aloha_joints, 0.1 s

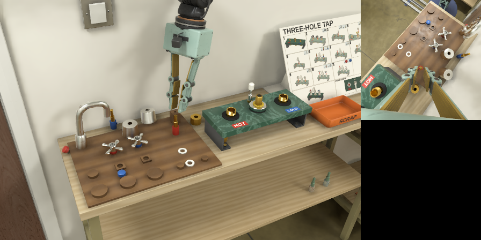R joints -18 73 41 -3 80 -11, 989 297 112, -21 -12 -97, -50 87 0, 22. Torso joints 212. Camera 588 -576 720, 35 74 -57, 91 -42 1
[-0.317, 1.266, 0.712, -0.051, 1.401, -0.192, 0.12, 0.212]

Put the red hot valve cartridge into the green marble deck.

[-0.317, 1.268, 0.732, -0.051, 1.379, -0.192, 0.12, 0.212]
